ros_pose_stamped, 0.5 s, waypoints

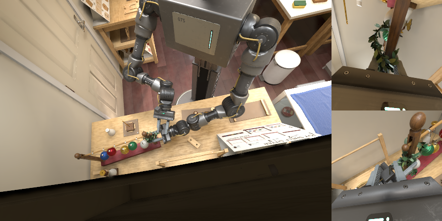R 536 19 254, 82 28 -50, 32 -95 0, 36. L 603 -42 191, 75 -66 6, 66 75 0, 34. Base. Camera 655 253 1104, -25 -30 -92, -51 85 -14
right_pose: {position: {x: 0.5360, y: 0.0188, z: 0.2543}, orientation: {x: -0.855, y: -0.141, z: -0.493, w: 0.081}}
right_gripper: {position: 0.0360}
left_pose: {position: {x: 0.6032, y: -0.0419, z: 0.1914}, orientation: {x: 0.243, y: 0.640, z: -0.257, w: 0.682}}
left_gripper: {position: 0.0336}
base: {forward: 0.0000, left: 0.0000, turn_left: 0.000}

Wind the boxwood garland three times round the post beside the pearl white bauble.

right_pose: {position: {x: 0.5129, y: -0.0350, z: 0.2829}, orientation: {x: -0.813, y: -0.218, z: -0.520, w: 0.144}}
left_pose: {position: {x: 0.6032, y: -0.0422, z: 0.1913}, orientation: {x: 0.242, y: 0.638, z: -0.258, w: 0.684}}
left_gripper: {position: 0.0315}
